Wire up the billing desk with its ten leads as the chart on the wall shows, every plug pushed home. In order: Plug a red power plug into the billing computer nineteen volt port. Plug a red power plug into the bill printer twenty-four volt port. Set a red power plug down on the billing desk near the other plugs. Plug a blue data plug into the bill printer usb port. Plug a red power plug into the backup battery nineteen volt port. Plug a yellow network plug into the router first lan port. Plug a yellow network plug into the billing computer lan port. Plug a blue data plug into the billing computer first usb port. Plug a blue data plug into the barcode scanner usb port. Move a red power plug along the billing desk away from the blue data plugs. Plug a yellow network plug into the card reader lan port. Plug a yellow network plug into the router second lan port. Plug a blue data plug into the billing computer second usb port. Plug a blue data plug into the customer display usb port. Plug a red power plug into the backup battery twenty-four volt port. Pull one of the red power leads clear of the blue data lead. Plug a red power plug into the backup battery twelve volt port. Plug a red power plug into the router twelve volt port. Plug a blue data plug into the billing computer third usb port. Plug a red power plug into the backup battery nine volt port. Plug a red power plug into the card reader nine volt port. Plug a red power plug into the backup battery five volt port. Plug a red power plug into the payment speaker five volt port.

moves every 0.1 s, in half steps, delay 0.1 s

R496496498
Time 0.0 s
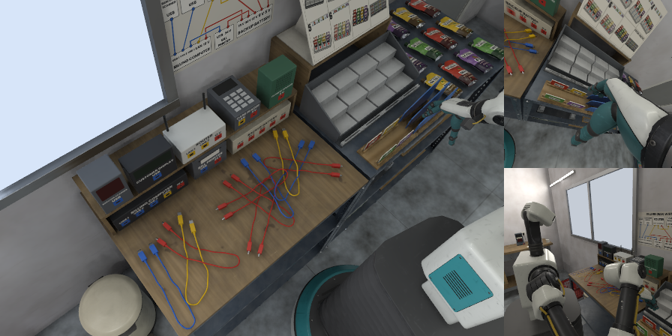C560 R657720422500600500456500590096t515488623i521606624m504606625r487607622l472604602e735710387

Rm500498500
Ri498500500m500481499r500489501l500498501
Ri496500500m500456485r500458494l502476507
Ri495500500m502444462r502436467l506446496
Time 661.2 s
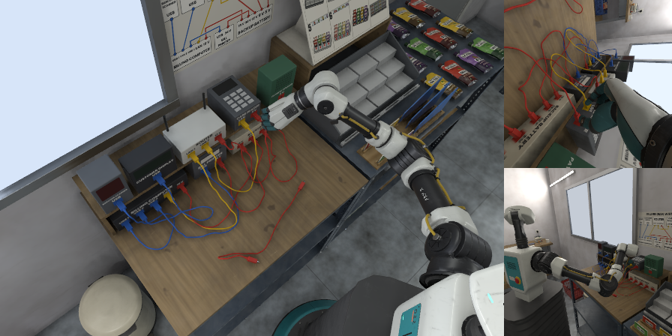C560 R526728432457576549436513424013t515527624i515567625m506543574r490541566l478540559e624712388

R520488474493494487500l500499501
R514490481493494491500
R509494487
R503496494
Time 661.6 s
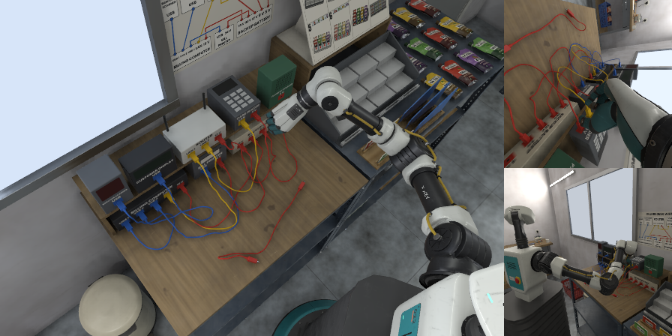C560 R531726426462582543442515420014t515527624i515567625m506544574r490540566l478539560e624710389

R502496498500500498500
R500496498
hold
hold
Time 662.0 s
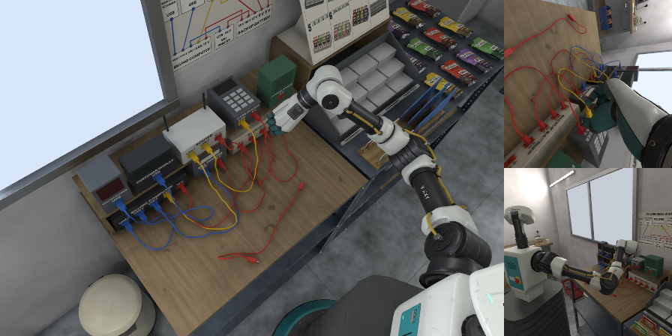C560 R531726426462582542443515419014t515527624i515567625m506544574r490540566l478539560e623710389

B500500499
B499501497
B499501497
hold
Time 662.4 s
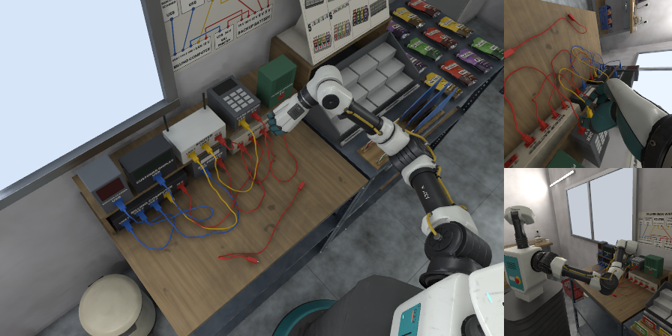C560 R532726426463583543442515420014t515527624i515567625m506544574r490540566l478539560e624710389

hold
hold
R507490489497502494500
R516484478495506486500
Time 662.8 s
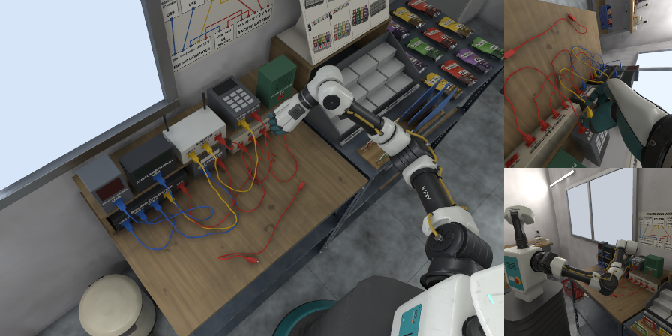C560 R532726426464583542442516420014t515527624i515567625m506544574r490540566l478539560e624710389

R521484470492512481500
R521490468490518477500
R523496468489524475500
R521500468491528475500
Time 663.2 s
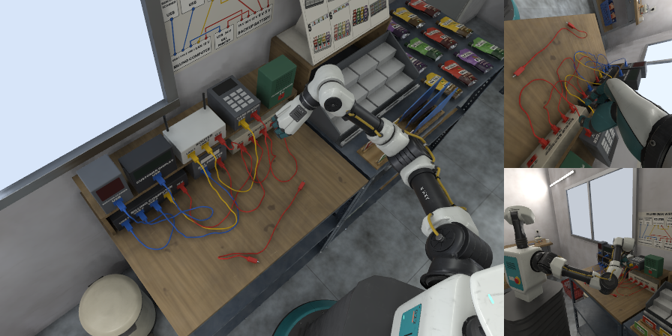C560 R537724420482590540436520426014t515527624i515567625m506544574r490540566l478539560e622711388

R521504468498530476500
R519508470502532480500
R517512470510532483500
R514512475517532486500
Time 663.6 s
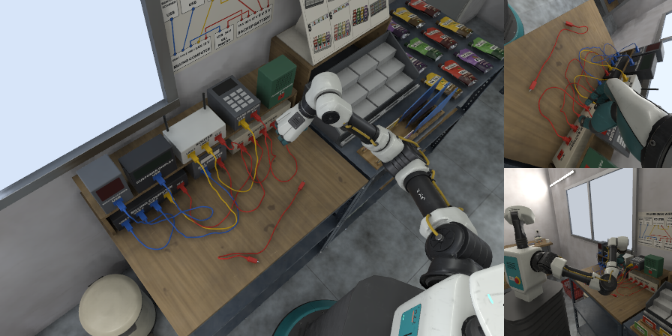C560 R542726415502591541426529439014t515527624i515567625m506544574r490540566l478539560e620714387

R510514477523530494500
R508514479526528499500
R508514481528528503500
R506514483529528505500
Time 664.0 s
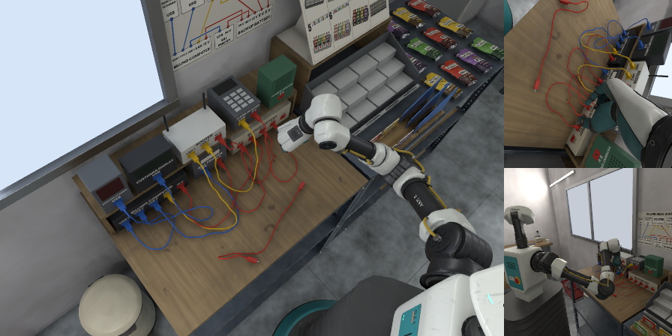C560 R545730411516582555415540465014t515527624i515567625m506544574r490540566l478539560e619724382

R505512485527528509500
R505512485525526512500
R509510485525528514500
R511510485523530514500
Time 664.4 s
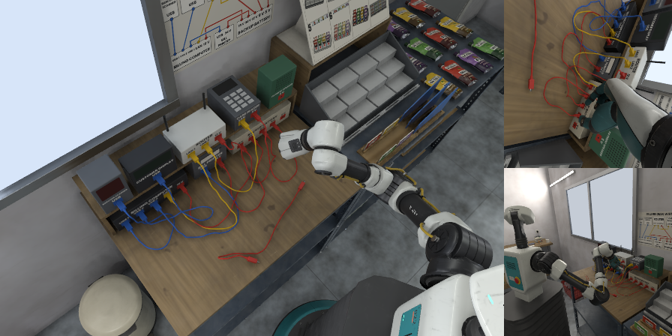C560 R546733409521573565408537489014t515527624i515567625m506544574r490540566l478539560e617737373

R511508485519530514500
R513510485517530514500
R514512483517534514500
R516514478516536515500
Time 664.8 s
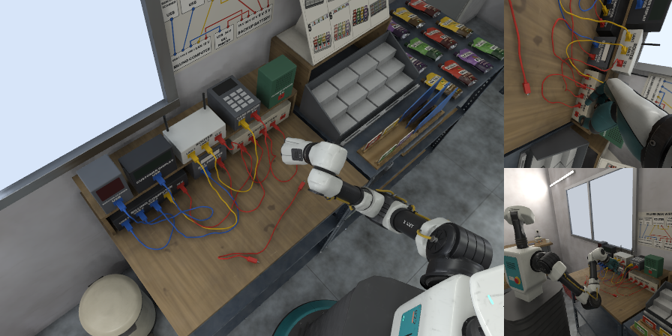C560 R549735407527568568404527511014t515527624i515567625m506544574r490540566l478539560e613746363

R520520474511536511500
R521528472509536509500
R523546472507534513500
R524566474506530518500
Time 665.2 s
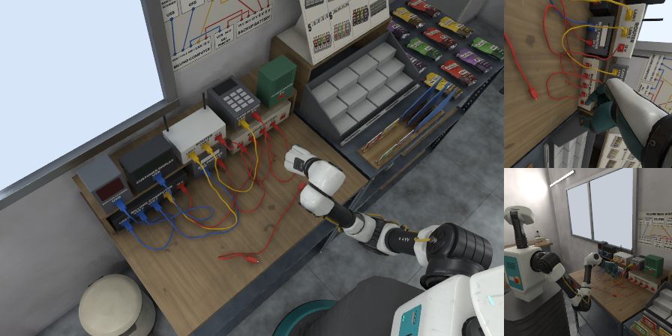C560 R554742401539567564409516539014t515527624i515567625m506544574r490540566l478539560e609758342

R520576480506522522500
R513580487508514521500
R507574491506508516500
R503564494501504510500
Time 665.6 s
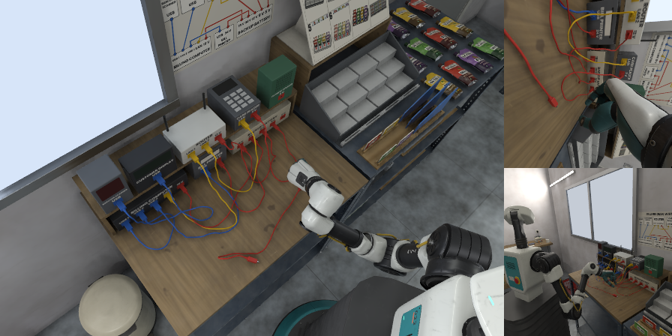C560 R557758399537569562414502550014t515527624i515567625m506544574r490540566l478539560e621762331

R500544498
R498530498500500502500
R498516498
R500508498
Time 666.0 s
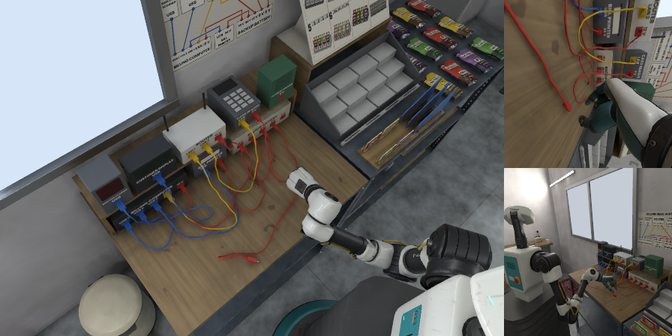C560 R557766398536570561414500551014t515527624i515567625m506544574r490540566l478539560e625762328

R500502498
hold
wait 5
R498498500
hold
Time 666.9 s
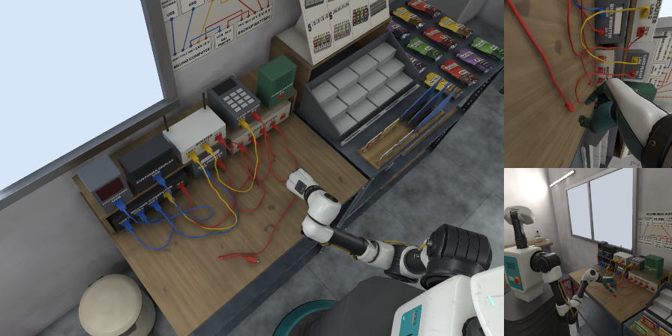C560 R557766398536570561414500551014t515527624i515567625m506544574r490540566l478539560e626762328

hold
hold
R500506496
R498516496498502500500
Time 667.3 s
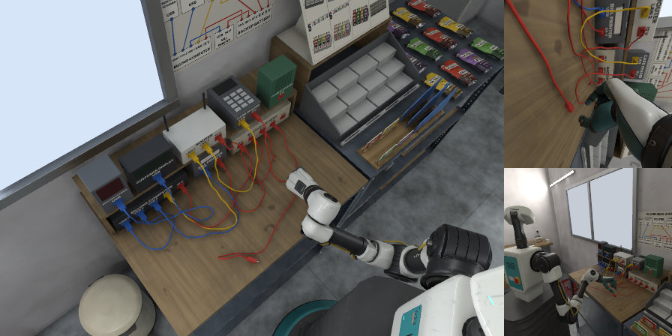C560 R556767399536570561414500551014t515527624i515567625m506544574r490540566l478539560e626762328

R498526496
R498528498
R500526498
R500520498
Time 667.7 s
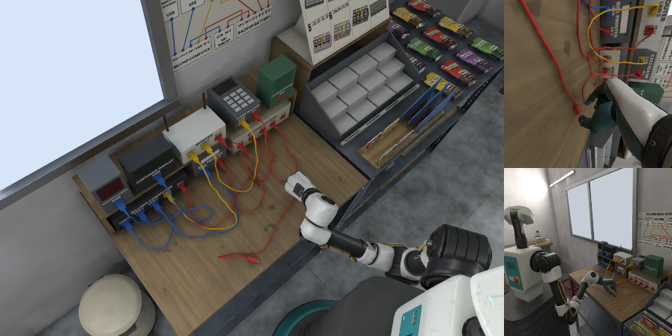C560 R556772398537571560414501552014t515527624i515567625m506544574r490540566l478539560e626763326

R500514498
R500510498
R500506498
hold
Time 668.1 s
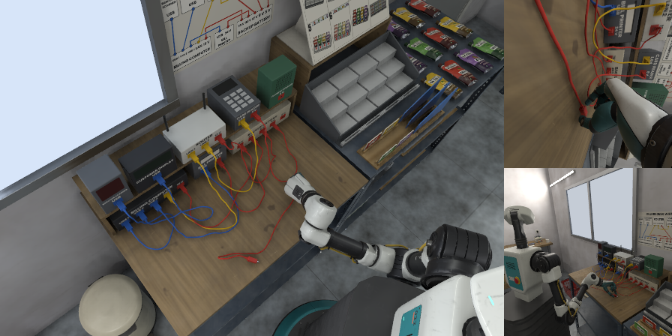C560 R556776398536571560414500551014t515527624i515567625m506544574r490540566l478539560e627763325

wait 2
R498498498t500504500i500496500
hold
R500500498t500504500i500496500
Rt500504500i500495500
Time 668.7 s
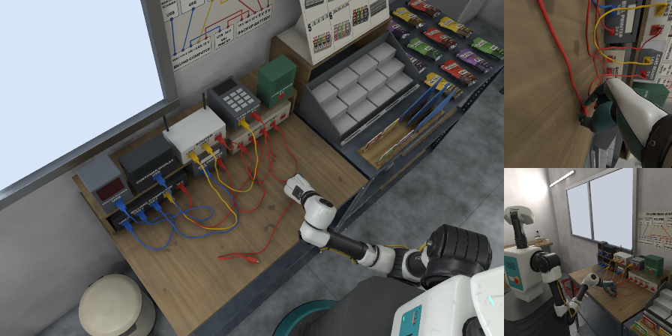C560 R556776398536571560414500551009t515530624i515564625m506544574r490540566l478539560e627763325

Ri501495500
Rt500504500i501494500
R500500500500500500500t500504500i501493499
Ri501493499
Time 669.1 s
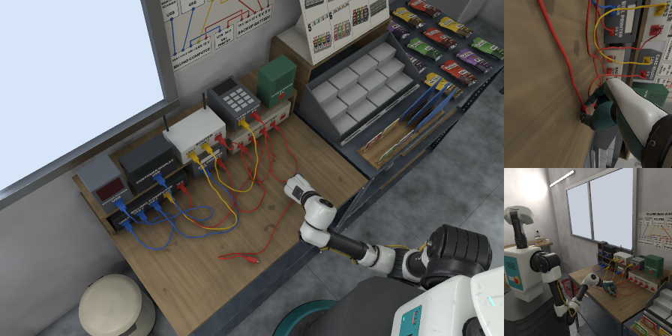C560 R556776398536571560414500551005t515533624i515562626m506544574r490540566l478539560e627763325

R500500498t500499500i501495499
Rt501509497i502489496m500500499r500500499l501501499
Rt502520493i504479492m500500497r500500497l501500497
Rt503527489i505474488
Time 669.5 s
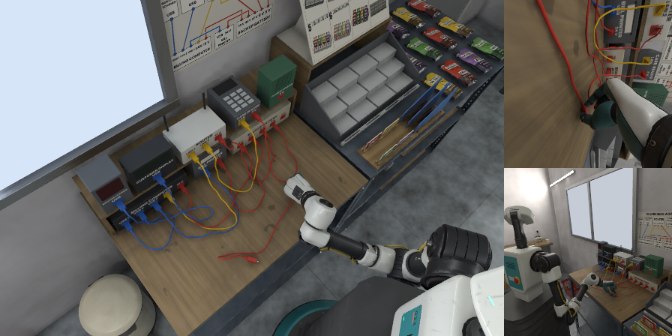C560 R556776398536571561414500551002t515534624i516559626m506544574r490540566l479539560e627763325

Rt503526489m500500497r500500497l501500497
Ri504473488m500500497r500500497l501500497
R502490498502500498500m500500497
R502472498504502498500m500500497r500500497l500500498
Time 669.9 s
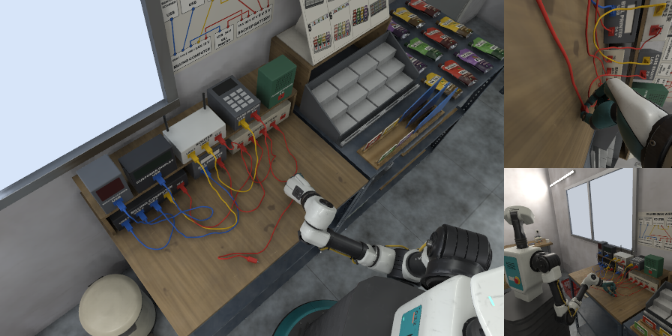C560 R556776398536571561414500551000t515536624i516558626m507544570r490540562l479539555e627763325

R500448498508502497500t503522491i504477490m500500497r500500497l500500498
R500430498510504497500t502514495i502484494m500500497l500500498
R504414500513506493500t502511496i502488495m500500497r500501497l500501498
R514402503517508488500m500500497
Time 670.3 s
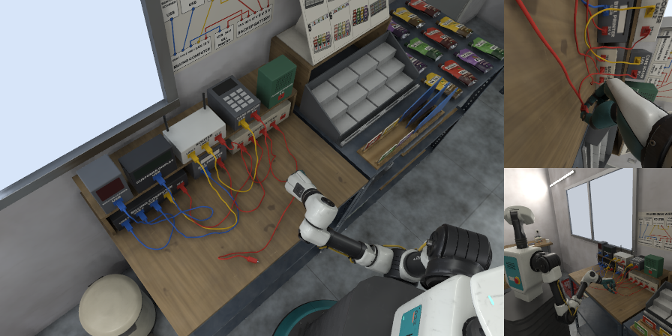C560 R557765399539567564415499553000t515535624i516558626m507544566r490540559l479539553e622763325

R526396503519510484500t502514496i502487495m500500497
R535394507520514482500t502512496i502488496m500501498r499501499l500501499
R539396510520516482500t502515495i502485495
R541396512522518482500t502518493i503482493r499502499l500501499
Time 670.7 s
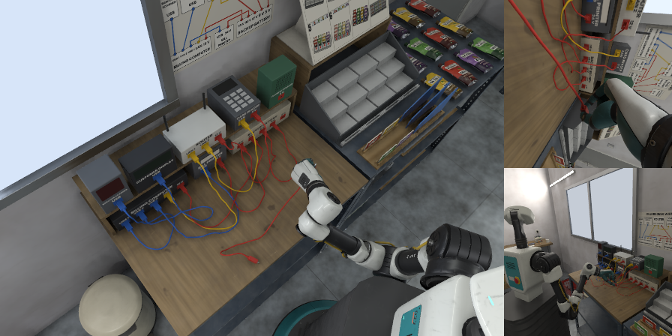C560 R561747400549555568419500558001t515535624i516558626m507544563r490541557l479540552e616763328

R541398512522520482500t502515495i503484494l500501499
R541398512524522482500t502517494i503482493
R541398512524524482500t503520493i504480492
R541400512524524482500t502517494i503482493
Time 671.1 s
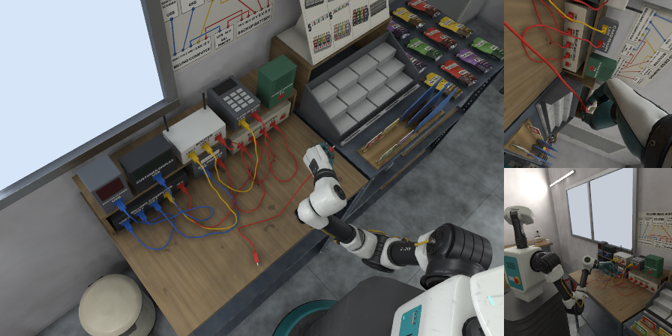C560 R571726403564537568427499569001t515536624i516558626m507545563r490542556l478542551e609760336

R539398512526524483500t503520493i503480492
R539396512527524485500t502512496i499486495m500500499r500501499
R537396512527522485500t502511496i499487495
R535394513527520485500t503511496r500501500
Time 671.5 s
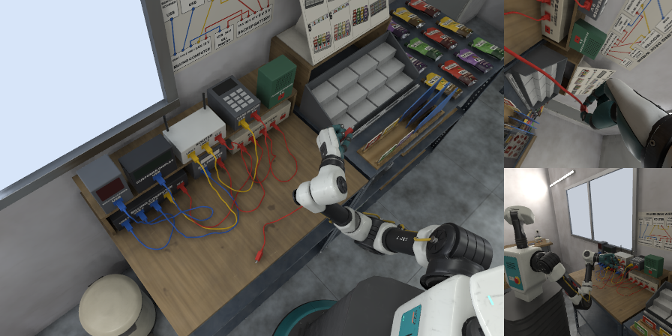C560 R581702406579516559441493580001t515536624i518558626m507545562r490543556l478542550e604752352

R533398513525518486500t503513496i501486495
R532402515522516482500t503512496i502488496
R520434520512510477500m500500501
R504486524493502473500
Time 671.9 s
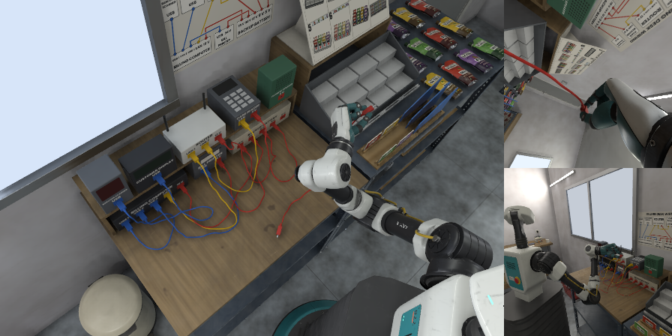C560 R587682410586497550450486585002t516535624i516558626m507545562r490543556l478542550e605743365

R491532527479496472500
R484556526473492473500
R482564524471490475500
R484564522472488477500t501514495i502486495
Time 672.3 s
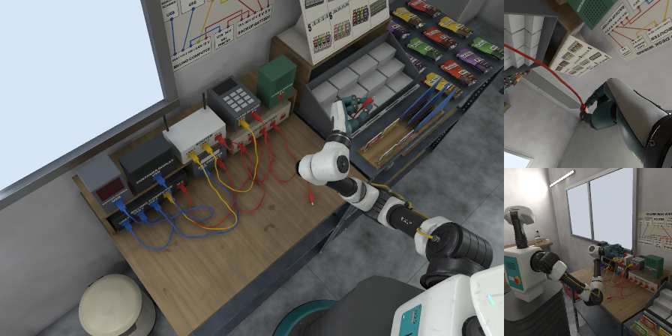C560 R586687415584488553447504585001t517535624i516558626m507545563r490543556l478542550e610743365

R486564521470488479500t501516494i503484494
R486566521470486479500t501512496i502488496
R488564521470486479500t501515495i503485494
R488560519470486479500t501513496i502486495
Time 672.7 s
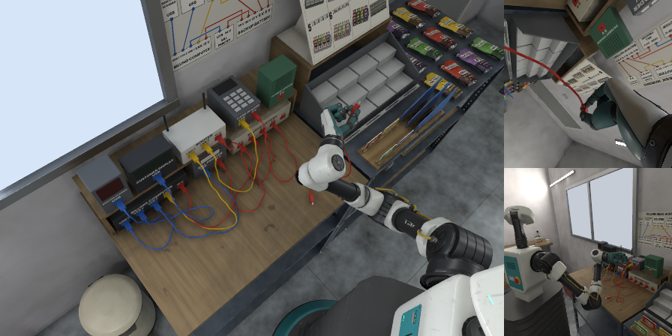C560 R582703421576487564443533575001t516536624i516558626m507545563r490543556l478542550e617746363

R488558519470486481500t501516495i502483494
R488558519468486483500t501513496i502486495
R488558519468484483500t501516494i503484494
R488554517468484483500t502519493i504481492
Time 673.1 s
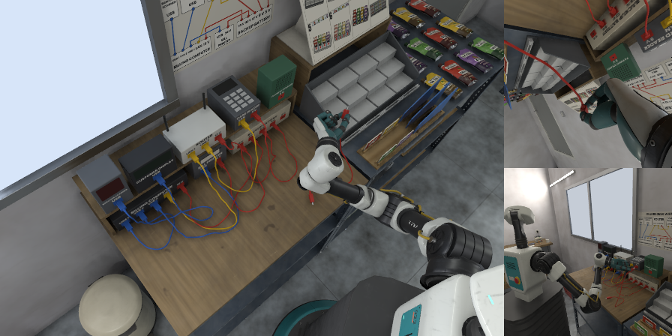C560 R579715426568492573443556560001t516535624i516558626m507545563r490543556l478542550e621746363

R488554517468484483500t501517494i502483493
R488552517466484483500t502518493i502481492
R487550515466482485500t501512496i500488495m500500499
R487548515467482487500t502514495i503485495
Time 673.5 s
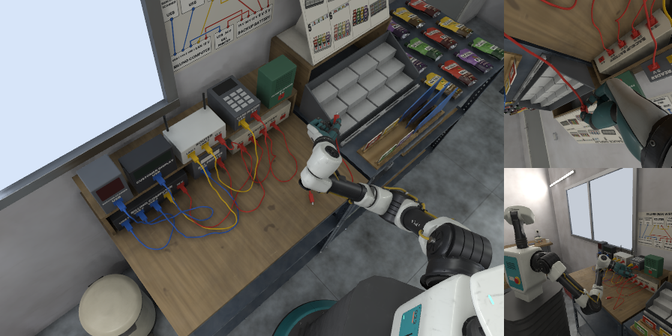C560 R577726430560500580445573541001t516536624i516558626m507545563r490543556l478542550e624745365

R487546513469482487500t502517494i503482493
R487544513469482487500t502520493i503479492
R485544514467482487500t502517494i502481493
R485544516467480489500t503519493i504480492
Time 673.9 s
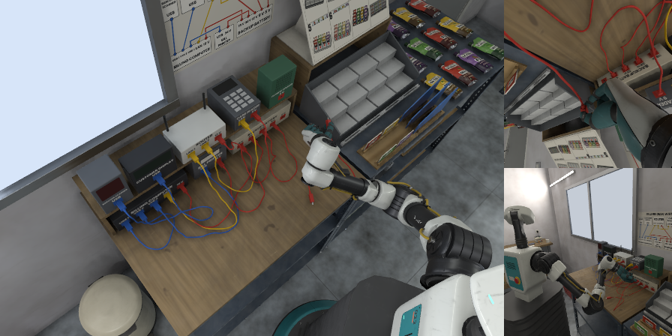C560 R574738434549515586450586513001t516536624i516558626m507545562r490543556l478542550e626741369

R485542516467480491500t503522491i505477490m500500501
R488542517467478493500t503525489i504475488
R486538519468478497500t503526489i502473487
R484536522470476501500i505474488
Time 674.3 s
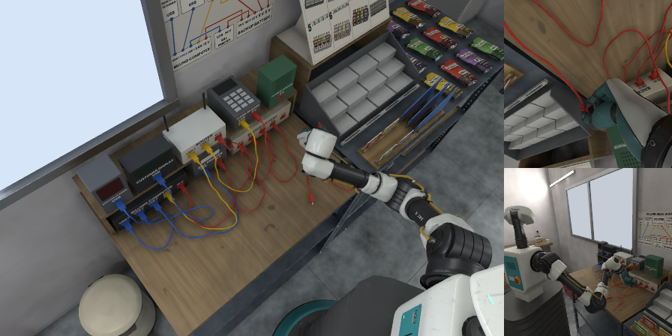C560 R571747437539530587456589489000t516536624i516558626m507545563r490543556l478542550e627737372

R480536524470476505500
R478536526471476509500
R475534531471476515500
R473530535474478521500
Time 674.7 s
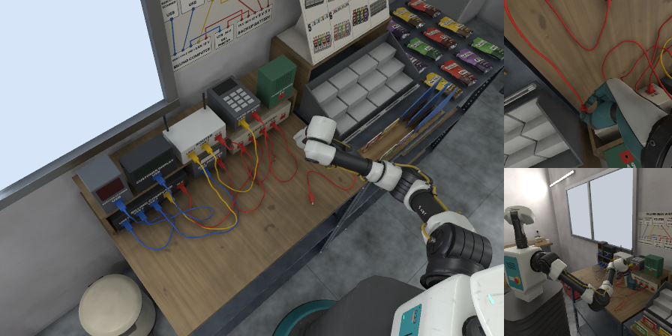C560 R566757442524549584458583464000t516536624i516558626m507545563r490543556l478542550e629731377

R473530535476482526500
R473528535479484530500
R473526537483488536500
R473522537490494537500
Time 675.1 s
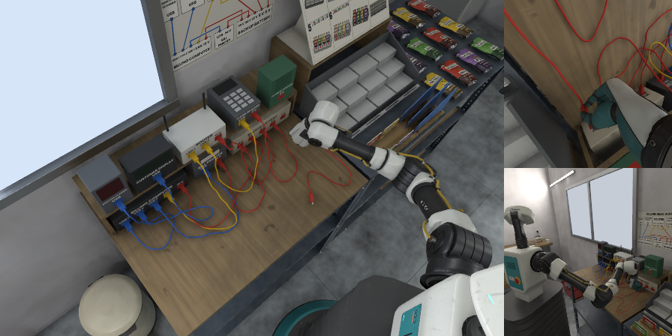C560 R560764449504565576452568444000t516536624i516558626m507545563r490543556l478542550e630725381

R477520532494498537500
R477514530495500535500
R480506526499500528500
R484502522500502524500t503523491i504477490
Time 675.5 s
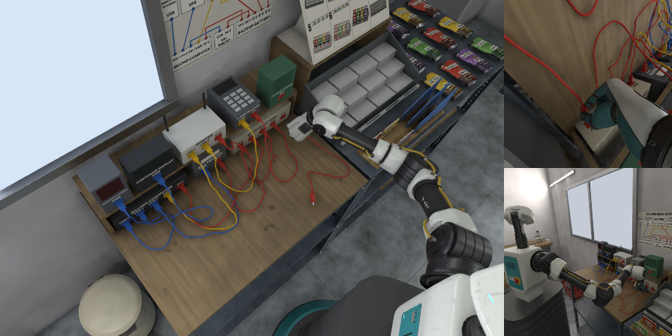C560 R554769458484568571437548439000t516536624i516558626m507545563r490543556l478542550e630722382

R487500515502502520500t503520492i503480492
R491498511502502516500t502512496i502488496m500500499r500500499
R494496505501502510500
R498496500
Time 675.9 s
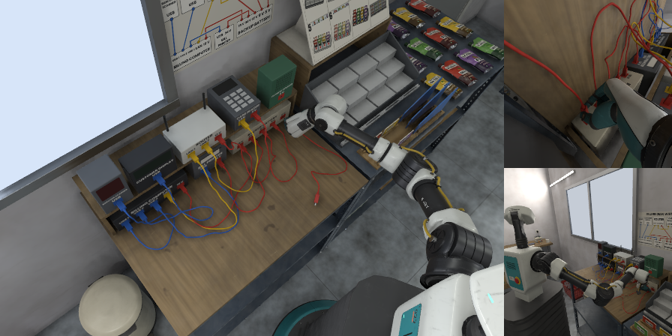C560 R551770461476565572430540441001t516536624i516558626m507545562r490543556l478542550e630722382

R500496498
hold
hold
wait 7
R498496502500494500500
